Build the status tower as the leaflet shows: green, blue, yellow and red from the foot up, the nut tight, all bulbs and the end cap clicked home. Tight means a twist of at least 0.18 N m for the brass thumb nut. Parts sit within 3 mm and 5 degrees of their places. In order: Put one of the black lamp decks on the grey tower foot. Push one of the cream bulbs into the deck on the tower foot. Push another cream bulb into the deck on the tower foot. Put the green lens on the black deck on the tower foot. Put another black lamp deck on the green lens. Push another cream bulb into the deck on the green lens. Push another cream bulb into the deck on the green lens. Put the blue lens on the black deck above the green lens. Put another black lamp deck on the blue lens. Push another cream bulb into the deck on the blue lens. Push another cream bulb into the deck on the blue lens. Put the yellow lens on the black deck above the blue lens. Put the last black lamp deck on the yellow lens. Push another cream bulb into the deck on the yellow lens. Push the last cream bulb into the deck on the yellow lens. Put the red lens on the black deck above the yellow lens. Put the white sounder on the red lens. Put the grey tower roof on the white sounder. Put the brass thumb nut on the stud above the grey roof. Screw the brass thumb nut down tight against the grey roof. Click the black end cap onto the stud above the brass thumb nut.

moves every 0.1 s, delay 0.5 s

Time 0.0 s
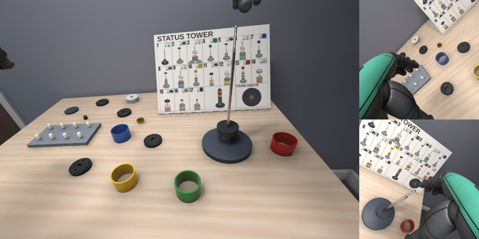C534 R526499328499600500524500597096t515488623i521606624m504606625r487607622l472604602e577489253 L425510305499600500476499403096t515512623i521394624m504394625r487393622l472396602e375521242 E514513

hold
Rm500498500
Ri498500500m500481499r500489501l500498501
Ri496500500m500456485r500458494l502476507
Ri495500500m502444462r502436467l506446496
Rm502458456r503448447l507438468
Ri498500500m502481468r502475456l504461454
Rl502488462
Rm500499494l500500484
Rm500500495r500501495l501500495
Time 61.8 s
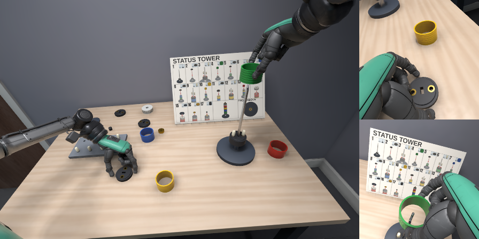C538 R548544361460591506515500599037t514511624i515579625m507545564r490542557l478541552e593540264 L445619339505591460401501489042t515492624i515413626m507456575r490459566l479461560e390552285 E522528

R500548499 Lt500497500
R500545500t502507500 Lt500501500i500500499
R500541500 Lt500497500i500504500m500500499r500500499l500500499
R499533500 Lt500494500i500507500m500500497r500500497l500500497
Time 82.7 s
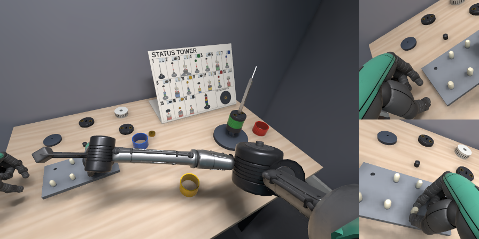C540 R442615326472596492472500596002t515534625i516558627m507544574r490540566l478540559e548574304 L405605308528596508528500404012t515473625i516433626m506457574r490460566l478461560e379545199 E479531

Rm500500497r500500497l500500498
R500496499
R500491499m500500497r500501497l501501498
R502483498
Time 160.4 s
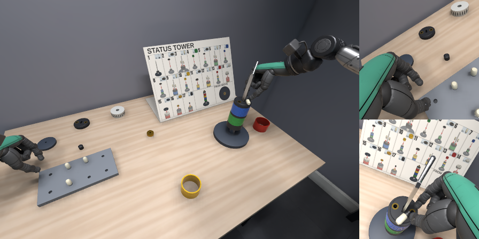C542 R565574370473596489461500592000t515536625i516558626m507544574r490540566l479539560e619539276 L407604319528596509530500405013t515473625i515434626m506456574r490460566l479461560e377543211 E484532

Rt500506498i501495498l501500497
Rm500500497r500500497
Rm500500497r500501498l500501498
Rm500500497r500501498
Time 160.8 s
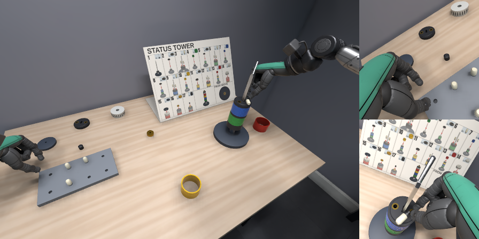C542 R565574370473596489461500592000t515540625i516554626m507544574r490540566l479539560e619539276 L407604319528596509530500405013t515473625i515434626m506456574r490460566l479461560e377543211 E484532

hold
Rl500500499
Rt501504499
hold
Ri501496499
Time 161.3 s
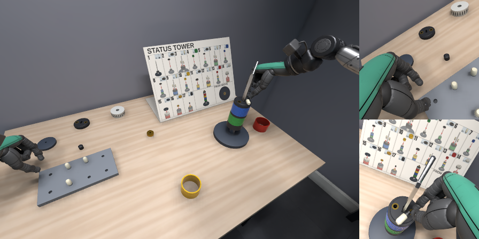C542 R565574370473596489461500592000t515542624i517553626m507544570r490540562l479539556e619539276 L407604319528596509530500405013t515473625i515434626m506456574r490460566l479461560e377543211 E484532

Rt500504498
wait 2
R500501500
hold
R500502500
R500503500
R500504500
R500505499
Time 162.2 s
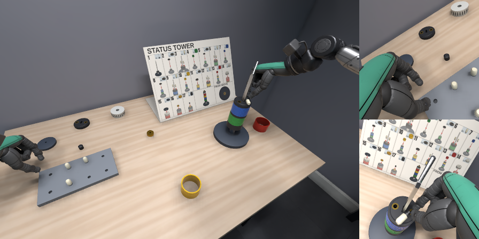C542 R565574370473596489461500592000t515541624i517553626m507544568r490541561l478540555e619539276 L407604319528596509530500405013t515473625i515434626m506456574r490460566l479461560e377543211 E484532

R500506499t501512495i502488495
R500507500t502520491i503480490m500500499r500501499l501500499
R500508500t503523490i504476488m500500497r500501497l501501498
R500508500
